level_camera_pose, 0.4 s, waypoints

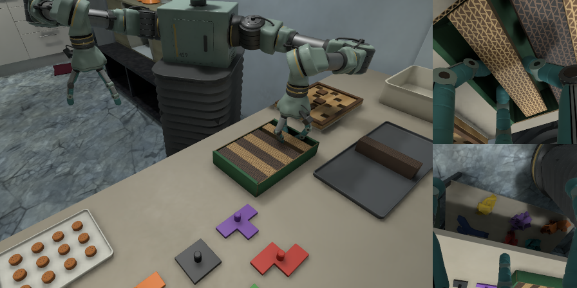R -369 392 760, 0 100 0, 87 0 49, 142, tips 0 -82 146, 71 41 146, -71 41 147. L 220 500 681, 0 100 0, -77 0 -64, 38, tips 0 31 147, 20 -15 145, -20 -15 145. Base. Camera 1364, 0 61 79, 100 1 0
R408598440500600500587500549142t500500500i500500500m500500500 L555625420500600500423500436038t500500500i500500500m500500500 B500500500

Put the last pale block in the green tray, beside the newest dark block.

L555623421484598487425480437042t500503500i502499500m498498500
